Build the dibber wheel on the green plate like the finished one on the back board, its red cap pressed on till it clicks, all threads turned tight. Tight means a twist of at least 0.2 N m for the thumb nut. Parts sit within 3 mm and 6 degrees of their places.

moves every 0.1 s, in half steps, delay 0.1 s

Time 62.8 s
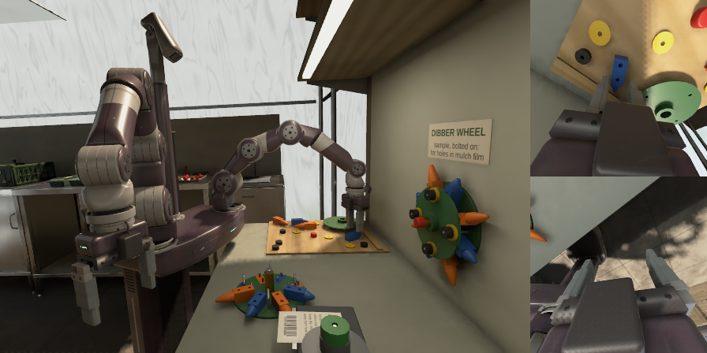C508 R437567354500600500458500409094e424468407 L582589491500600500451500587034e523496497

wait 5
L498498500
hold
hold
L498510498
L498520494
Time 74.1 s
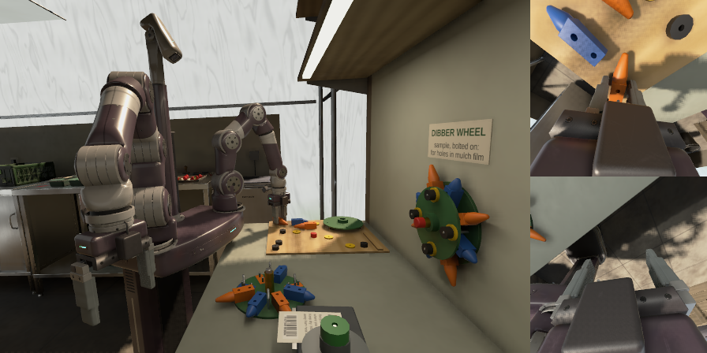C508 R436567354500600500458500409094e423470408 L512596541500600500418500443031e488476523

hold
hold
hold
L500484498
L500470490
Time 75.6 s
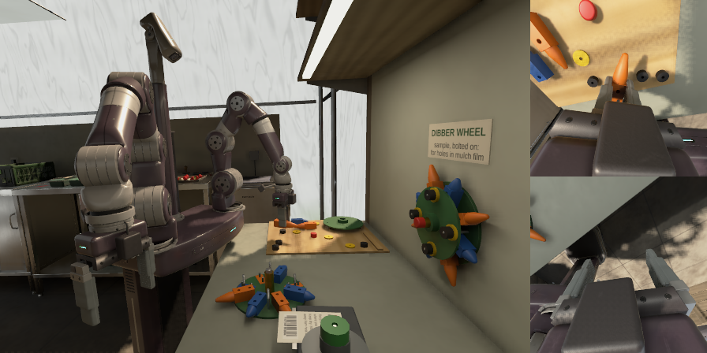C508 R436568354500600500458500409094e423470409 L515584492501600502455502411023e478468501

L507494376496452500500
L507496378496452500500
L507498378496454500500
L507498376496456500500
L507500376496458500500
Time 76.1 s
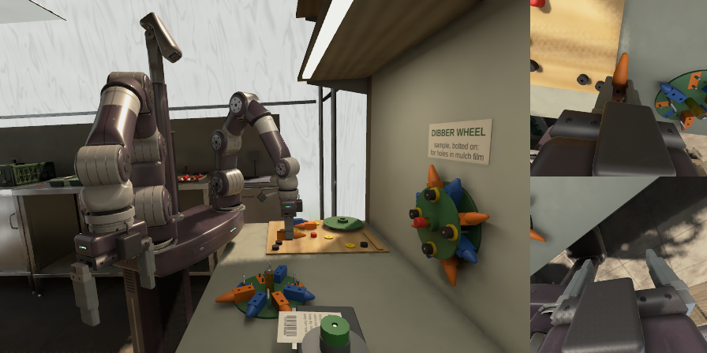C508 R436568353500600500458500409094e423470409 L518583459501600502498502400023e483471487

L507502378496460500500
L507506380496464500500
L507512382496468500500
L505522396498478500500
L506528414498486498500
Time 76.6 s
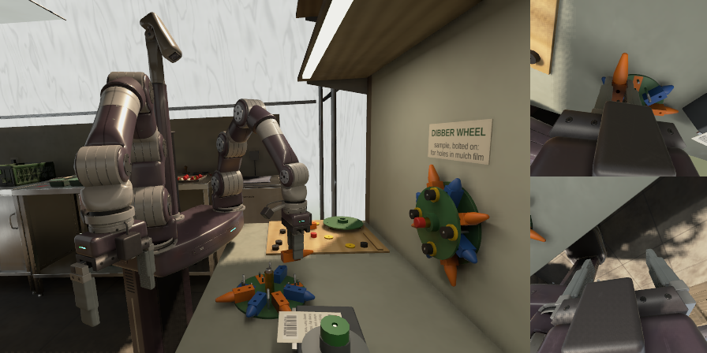C508 R436568353500600500458500409094e423470409 L520585426500600501531501405023e488480468

L503530446496492498500
L501528476
L500516494
hold
hold
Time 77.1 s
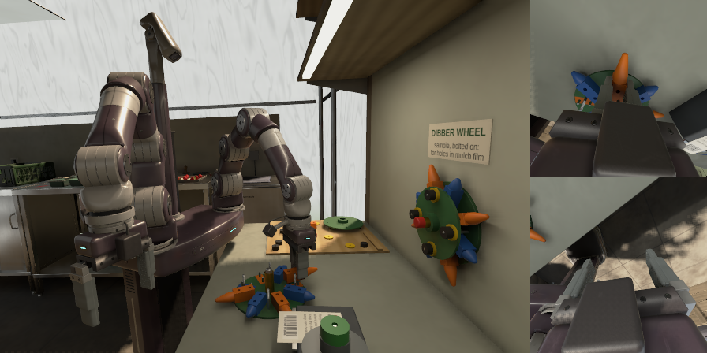C508 R437568353500600500458500409094e423470409 L520591415501600500535500406023e491488458

hold
hold
L500498504
L500498506
hold
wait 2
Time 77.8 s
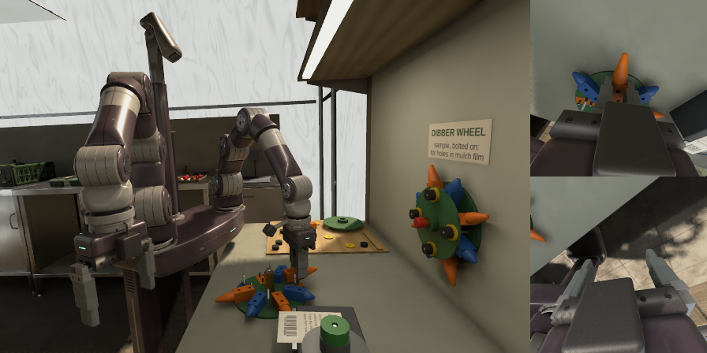C508 R436568353500600500458500409094e423470409 L520591416501600500535500406023e491487458

L498502502
L498504502
L498508502500502500500
L498510502
L498514502
L500516502
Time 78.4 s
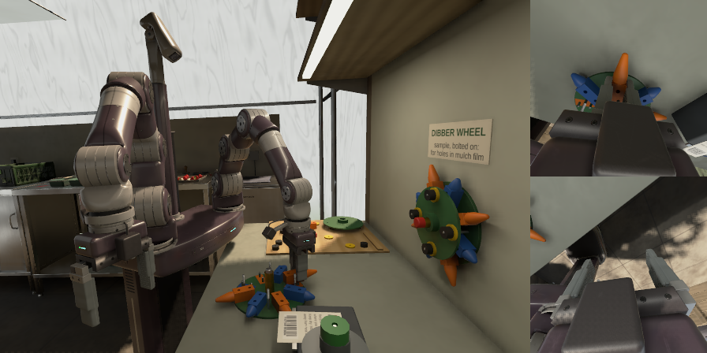C508 R436568353500600500458500409094e423470409 L520593416500600500535500406023e491488457

L500512502
L500508502
hold
hold
hold
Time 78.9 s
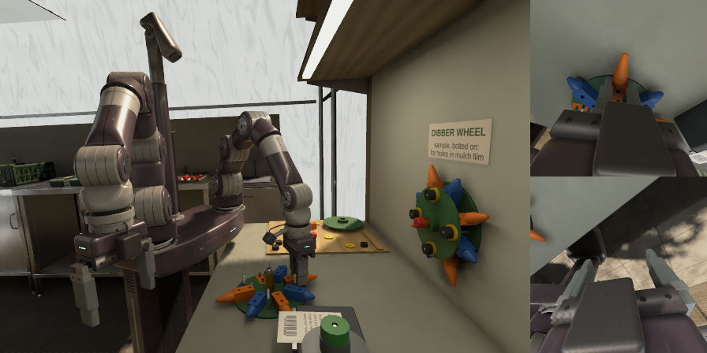C508 R436568353500600500458500409094e423470409 L520596416500600500535500406023e492490456

L498498502500500500510
L498498502500500500508
hold
hold
L500488502
L500468502
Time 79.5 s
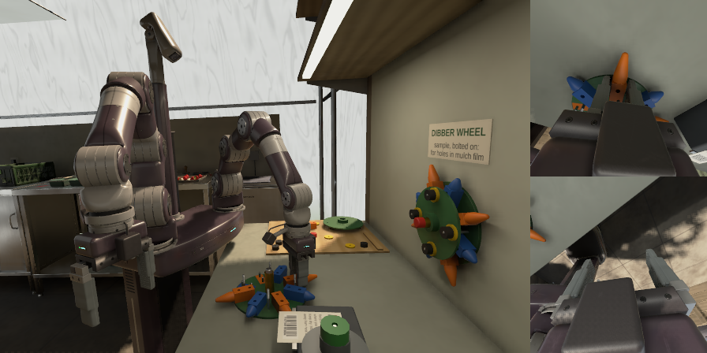C508 R436568353500600500458500409094e423470409 L520596416500600500535500406031e492490456

L500450504
L500436506
L503438522
L507456552500502500500
L516472584500504500503
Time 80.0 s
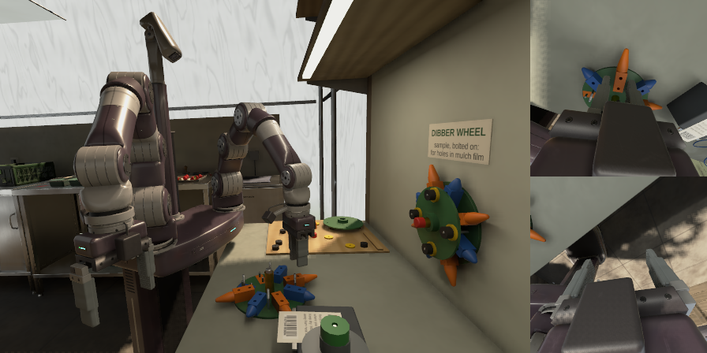C508 R436568353500600500458500409094e423470409 L521582419501600499534499406031e489483462

L521482612502506502500
L523488623502508502500
L523494627502510500500
L523498629502512500500
L523502629502512500500
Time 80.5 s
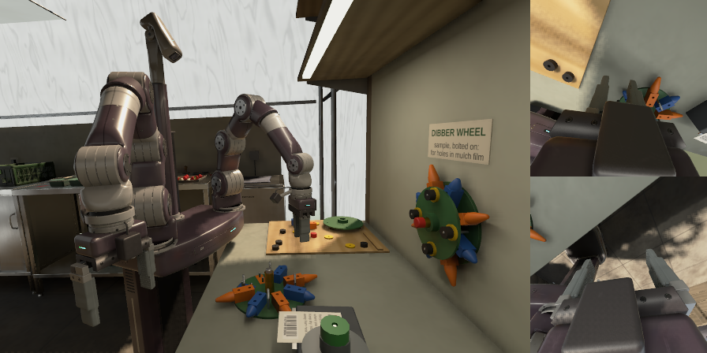C508 R436568353500600500458500409094e423470409 L527579450500600499527499404034e488474480

L523504629502512500500
L523504629502514500500
L523506629502514498500
L523510629504512498500
L525512629504510500500
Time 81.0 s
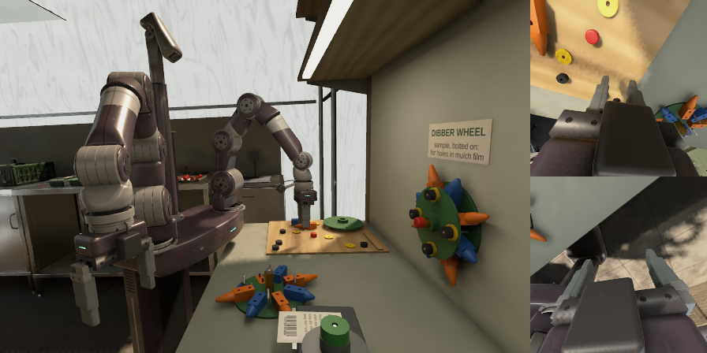C508 R436568353500600500458500409094e423470409 L533580485500600499515499401034e488471495

L525516629504510500500
L523522623502508500500
L519526616502508500500
L516528592
L509528558
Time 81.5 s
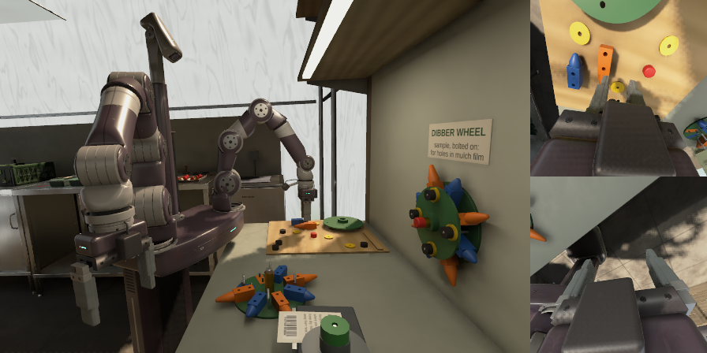C508 R437567354500600500458500409094e423470409 L539586517500600499507499400034e495474509

L505522530
hold
hold
hold
hold
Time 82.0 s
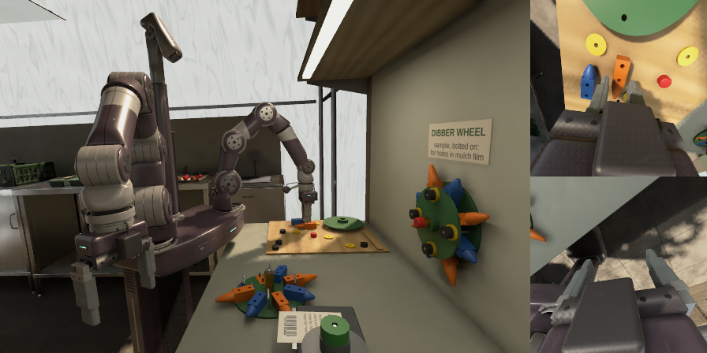C508 R437567354500600500458500409094e423470409 L540589523500600500507500400034e499477513

hold
hold
L498500498
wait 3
L502508502500502500500
L502520502
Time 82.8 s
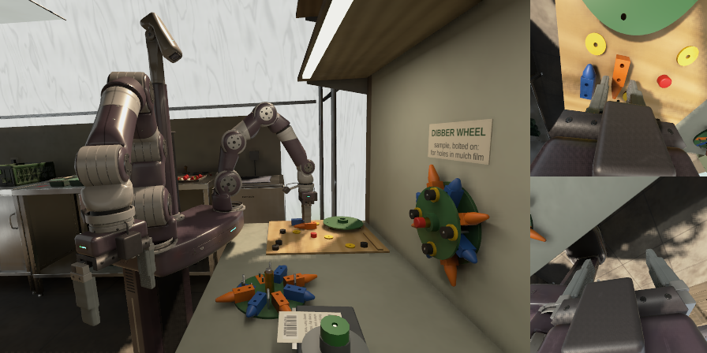C508 R437567354500600500458500409094e423470409 L540589522500600500507500400034e499477513

L500526500
L500522500
L500516500
L500510500
hold
